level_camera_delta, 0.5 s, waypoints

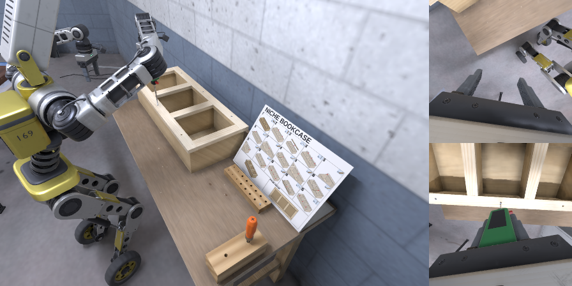R -277 476 1022, 0 100 0, 75 0 -67, 42. L -620 556 1143, -3 100 -4, -12 -5 -99, 78. Base. Camera 810, 0 66 75, 100 -1 0

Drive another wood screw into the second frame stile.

R500510500500500500490 L500500500 B500500500
